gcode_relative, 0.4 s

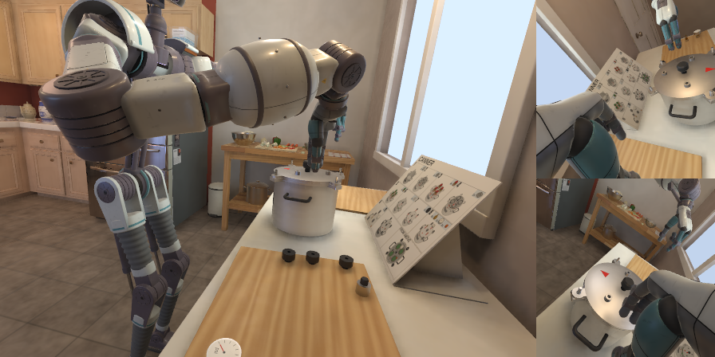R 642 -195 1101, 0 1 -100, -1 100 1, 47, tips 21 24 153, 34 91 154, 9 91 154. L 691 253 1150, -1 0 -100, -62 78 0, 37, tips 21 -19 154, 21 -97 155, 9 -55 93. Base. Camera 646 -895 1213, -18 96 -24, 98 20 8

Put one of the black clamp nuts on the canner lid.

T1 G91 G1 X13.2 Y-65.1 Z-56.7 A0.0 B0.7 C-7.7 S46.0
T2 G91 G1 X0.0 Y0.0 Z0.0 A0.0 B0.0 C0.0 S36.3
